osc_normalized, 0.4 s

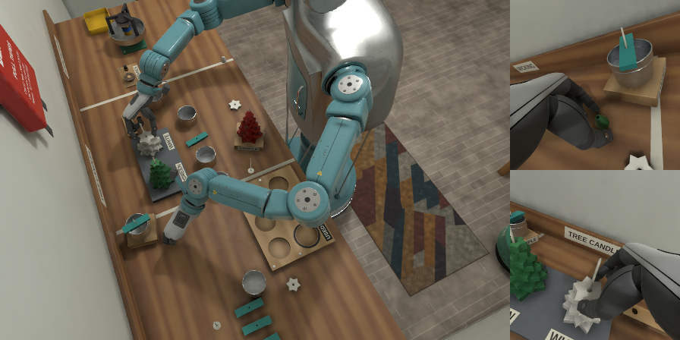R 658 60 86, -9 45 -89, 98 19 0, 21, tips 15 21 124, 15 71 125, 7 45 63. L 620 374 15, 20 -15 -97, -62 -79 0, 21, tips 16 -22 124, 16 -72 125, 6 -43 74. Base. Camera 473 770 1017, -11 -47 -87, -97 24 0

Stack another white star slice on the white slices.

[-0.002, -0.006, -0.004, 0.000, 0.000, 0.000, 0.87, 0.000, 0.000, 0.000, 0.000, 0.000, 0.000, 0.000, 0.000, 0.000, 0.000, 0.000, 0.000, 0.000, 0.000, 0.000, 0.55, 0.000, 0.000, 0.000, 0.000, 0.000, 0.000, 0.000, 0.000, 0.000, 0.000, 0.000, 0.000]
